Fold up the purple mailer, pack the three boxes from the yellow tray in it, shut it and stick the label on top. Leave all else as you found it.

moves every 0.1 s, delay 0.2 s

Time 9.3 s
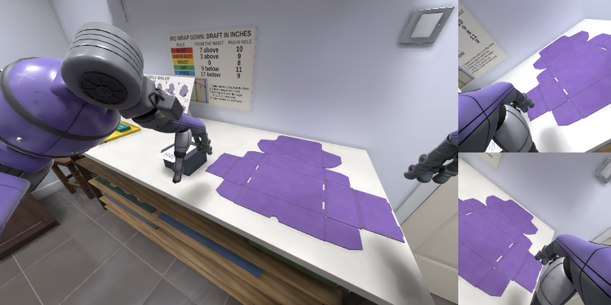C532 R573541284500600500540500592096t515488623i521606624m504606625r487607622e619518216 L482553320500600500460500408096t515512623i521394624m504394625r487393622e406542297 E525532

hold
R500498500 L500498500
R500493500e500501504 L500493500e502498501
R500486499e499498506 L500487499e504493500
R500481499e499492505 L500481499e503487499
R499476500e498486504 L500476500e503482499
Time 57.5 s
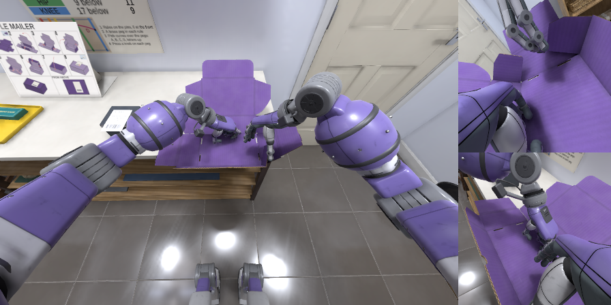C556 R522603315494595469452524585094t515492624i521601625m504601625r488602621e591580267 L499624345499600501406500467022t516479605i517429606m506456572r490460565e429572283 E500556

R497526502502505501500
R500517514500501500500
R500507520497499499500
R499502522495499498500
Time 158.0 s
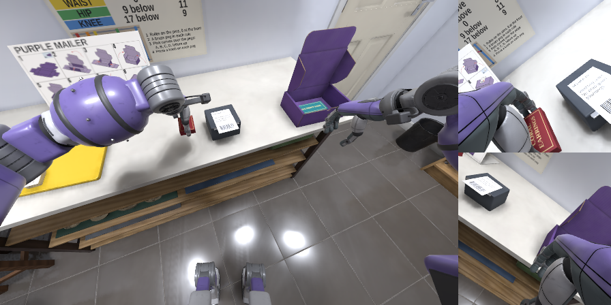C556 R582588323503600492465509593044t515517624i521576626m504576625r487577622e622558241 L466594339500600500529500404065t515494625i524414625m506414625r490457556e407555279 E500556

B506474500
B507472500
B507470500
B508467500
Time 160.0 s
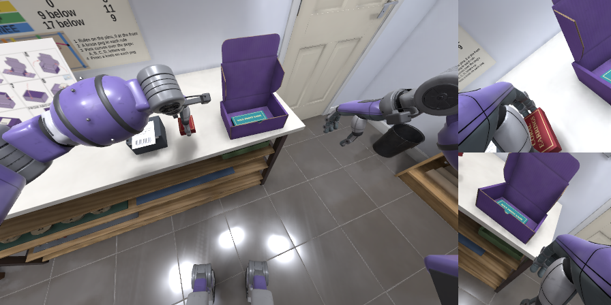C556 R582588323503600492465509593044t515517624i521576626m504576625r487577622e620558241 L466593339500600500529500404065t516494624i524414625m506414626r490457556e405555278 E500556

B506473500
Lt499488500m500505499 B506476500
B505478500
B504481500
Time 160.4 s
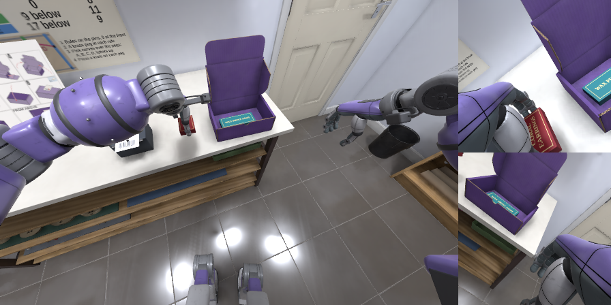C556 R582588323503600492465509593044t515517624i521576626m504576625r487577622e622558241 L466593339500600500529500404065t516494624i524414625m506414626r490457556e407555279 E500556

B504485500
B503488500
B502492500
B501495500
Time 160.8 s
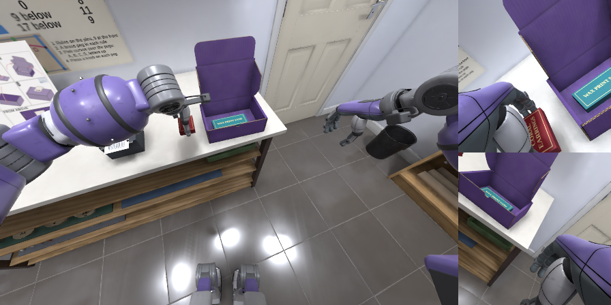C556 R582588323503600492465509593044t515517624i521576626m504576625r487577622e622558241 L466593339500600500529500404065t514494624i524415625m506414625r490457556e407555279 E500556

hold
hold
Lt501487500i500506500
hold
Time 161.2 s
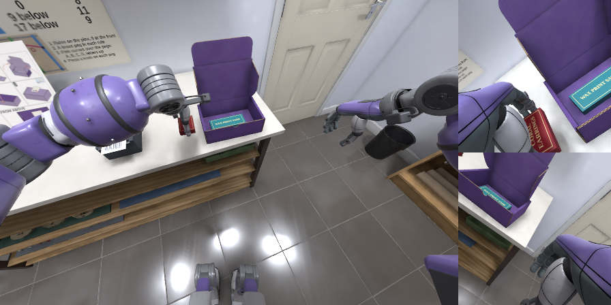C556 R582588323503600492465509593044t515517624i521576626m504576625r487577622e622558241 L466594339500600500529500404065t514494624i524415625m506414625r490457556e407555279 E500556

hold
L522501507
L543501514
L556502518
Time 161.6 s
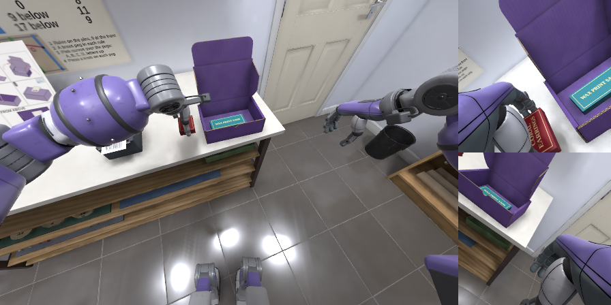C556 R582588323503600492465509593044t515517624i521576626m504576625r487577622e622558241 L469594340500600500529500404065t515494624i524414625m506414625r490457556e409555280 E500556

L555501519e551501526
L552502519500499500500e551498523
L548502521e549497518
L542506529e548497514
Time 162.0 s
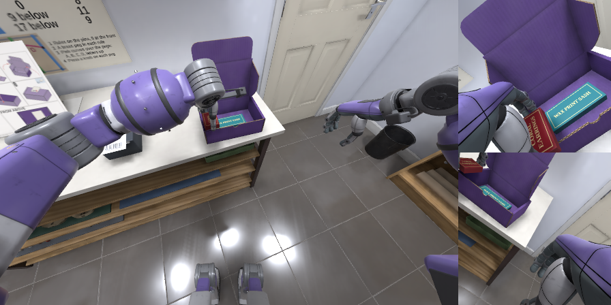C556 R582588323503600492465509593044t515517624i521576626m504576625r487577622e622558241 L491594348500600499529500404065t515494624i524414625m506414625r490457556e430556292 E500556

L535509539e546494511
L526514540t502487500i499507500e542495507
L519519535e537497503
L511528524
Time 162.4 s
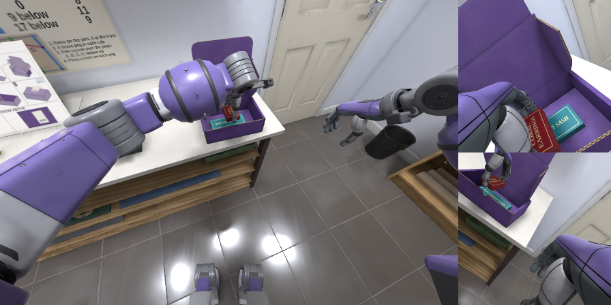C556 R582588323503600492465509593044t515517624i521576626m504576625r487577622e622558241 L506598362500600499530499404065t515494624i524414625m506414625r490457556e450554297 E500556

L503535513
L499532504
L498524502
L500513500
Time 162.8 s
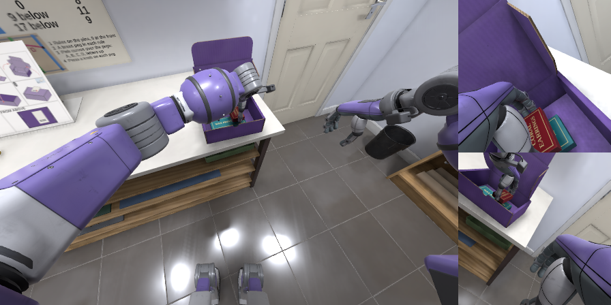C556 R582588323503600492465509593044t515517624i521576626m504576625r487577622e622558241 L508610369500600499530499404065t516494624i524414625m506414625r490457556e458557296 E500556

hold
hold
hold
Lt500491500i500505500m500504500
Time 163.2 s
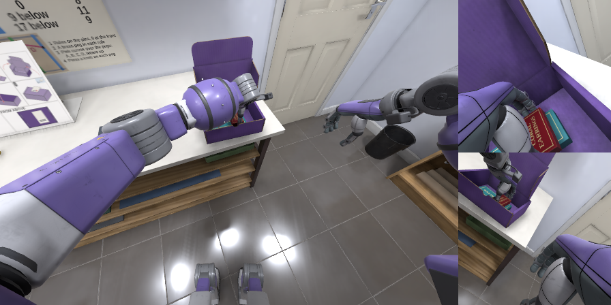C556 R582588323503600492465509593044t515517624i521576626m504576625r487577622e622558241 L509614369500600500529500404065t516494624i524414625m506414625r490457556e459559295 E500556

Lt500497500i500502500m500501500
Lt500501500i500499500m500499500
Lt500501500i500499500m500499500
Lt500501500i500498500m500498500
Lt500502500i500497500m500497500
Lt500505500i500494500m500494500r500501502
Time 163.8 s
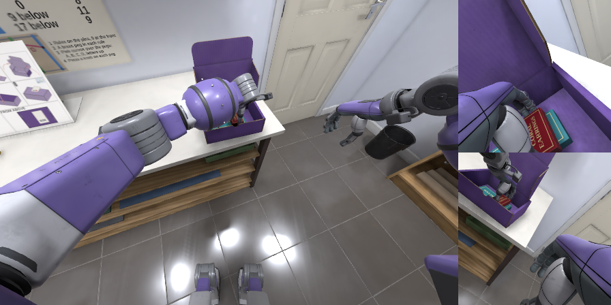C556 R582588323503600492465509593044t515517624i521576626m504576625r487577622e622558241 L508614369500600500529500404069t516496624i524413625m506413625r490457556e459559295 E500556

Lt500507500i500492500m500492500r500501505
Lr500503506
Lr500502506
Lr500501505
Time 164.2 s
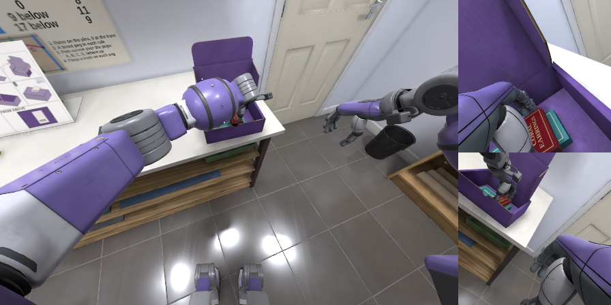C556 R582588323503600492465509593044t515517624i521576626m504576625r487577622e622558241 L508614369500600500529500404082t516502624i524405625m506405626r490458559e459559295 E500556

Lr500500504
Lt500499500
hold
L500499500
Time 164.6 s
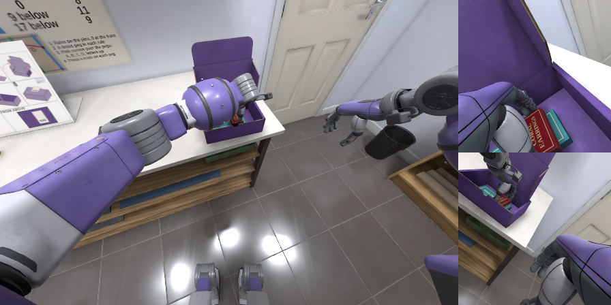C556 R582588323503600492465509593044t515517624i521576626m504576625r487577622e622558241 L508614369500600500529500404085t516503624i524404625m506404625r490460566e459559295 E500556

L500494500
L500487500
L499476498
L497468494e487487505
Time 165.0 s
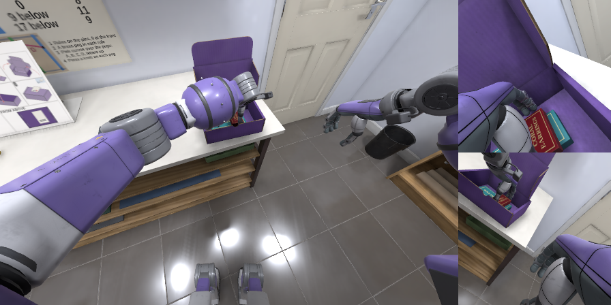C556 R582588323503600492465509593044t515517624i521576626m504576625r487577622e622558241 L509610369500600500529500404084t516503624i524404625m506404625r490460566e458558295 E500556

L490468481
L483474468
L475482460
L468485460
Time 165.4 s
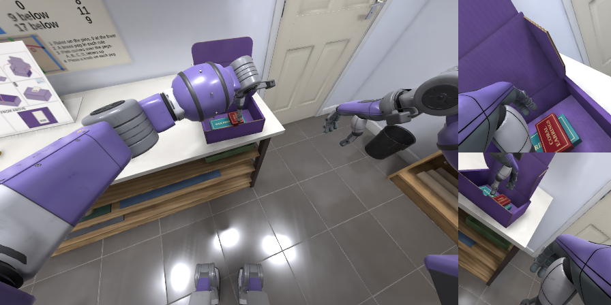C556 R582588323503600492465509593044t515517624i521576626m504576625r487577622e622558241 L505599362500600500529500404084t516503624i524404625m506404625r490460566e448555296 E500556

L458490465e450502487
L448494469e444500482
L442497472500502500500e440498476
L440498470500505500500e436496467
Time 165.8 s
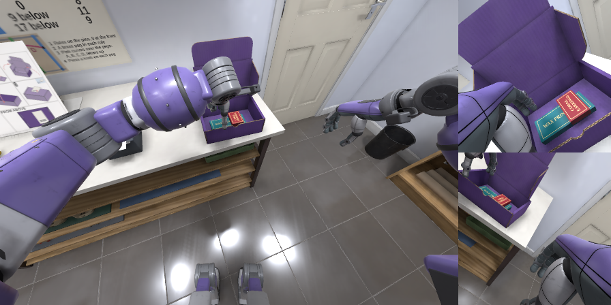C556 R582588323503600492465509593044t515517624i521576626m504576625r487577622e622558241 L485594345500600501529501404084t516503624i524404625m506404625r490460566e428557290 E500556

L442497467501513501500e433491457
L443496462503521501500e429483443
L446496458504528500500e430474430
L451494459505529500500e438466423
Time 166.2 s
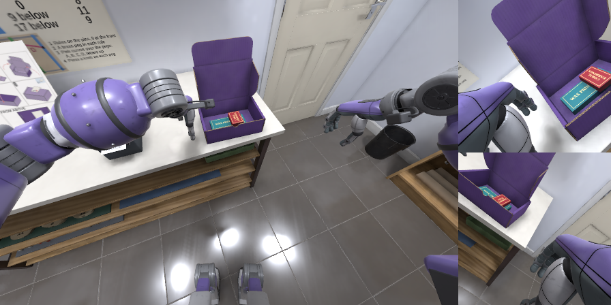C556 R582588323503600492465509593044t515517624i521576626m504576625r487577622e622558241 L465593333500600504512504401084t516503624i524404625m506404625r490460566e400553273 E500556

L470496473503519500500e464474448
L490498490501508500500
L500501500
hold
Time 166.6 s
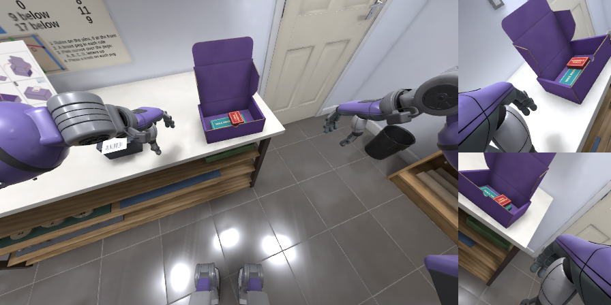C556 R582588323503600492465509593044t515517624i521576626m504576625r487577622e622558241 L452591322501600509484509402084t516503624i524404625m506404625r490460566e384543251 E500556

hold
B499502500
B499505500
B498508500
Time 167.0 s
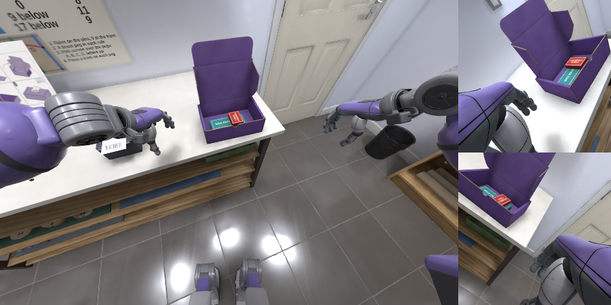C556 R582588323503600492465509593044t515517624i521576626m504576625r487577622e622558241 L452591322501600509484509402084t516503624i524404625m506404625r490460566e384543251 E500556

B497512500
B496515500
B496519500
B495522499
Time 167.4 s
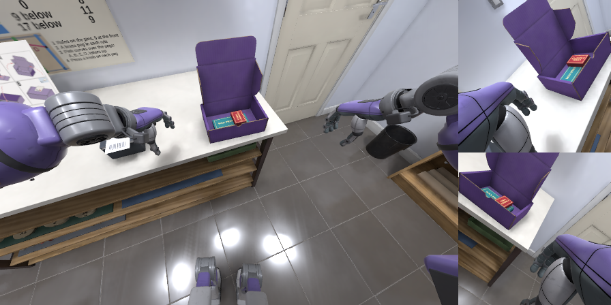C556 R582588323503600492465509593044t515517624i521576626m504576625r487577622e623558241 L452591322501600508484509402084t516503624i524404625m506404625r490460566e385543251 E500556

B494525499
B494527499
B493530500
B492532500
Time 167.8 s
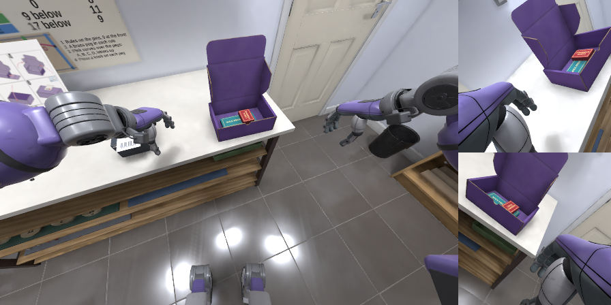C556 R582588323503600492465509593044t515517624i521576626m504576625r487577622e622558241 L452591322501600508484509402084t516503624i524404625m506404625r490460566e384543251 E500556

B492535500
B492537499
B491538499
B490539499
